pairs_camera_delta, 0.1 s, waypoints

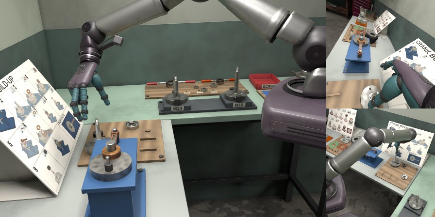R -198 0 878, 24 93 28, -43 36 -83, 96, tips 15 -12 123, 24 106 124, 6 106 125, -10 41 65, -22 39 59. Base. Camera 491, -4 -92 -40

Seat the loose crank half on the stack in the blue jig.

position x=-6 y=+7 z=+25 rotation rx=+0.1 ry=+0.2 rz=+0.1 thumb thumb_x=+0 thumb_y=+0 thumb_z=+0 index index_x=+0 index_y=+0 index_z=+0 middle middle_x=+0 middle_y=-1 middle_z=+0 ring ring_x=+0 ring_y=+0 ring_z=+0 little little_x=+1 little_y=+0 little_z=-1 | base forward=+0 left=+0 turn_left=+0.0
